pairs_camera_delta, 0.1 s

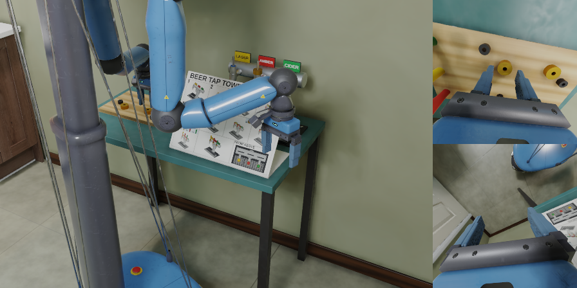R 180 31 1402, 2 86 50, -64 -37 67, 94. L -293 -175 2105, 1 86 50, -87 -24 43, 48. Base. Camera 969, -1 -86 -50

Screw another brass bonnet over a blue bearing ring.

R: position x=+0 y=+0 z=+0 | L: position x=+0 y=+14 z=+8 | base forward=+0 left=+0 turn_left=+0.0
